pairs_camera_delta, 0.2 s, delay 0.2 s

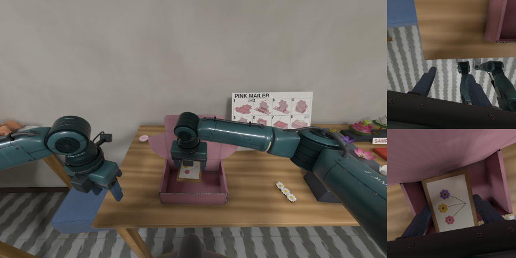R -11 136 536, 2 68 73, 100 5 -8, 84. L -241 180 409, 0 81 59, 97 15 -20, 60. Base. Camera 559, 0 -80 -60

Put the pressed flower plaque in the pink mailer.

R: position x=-33 y=+59 z=+53 rotation rx=+0.1 ry=-3.8 rz=-2.8 grip=-10 | L: position x=+0 y=+0 z=+0 rotation rx=+0.0 ry=+0.0 rz=-0.1 | base forward=+0 left=+0 turn_left=+0.0
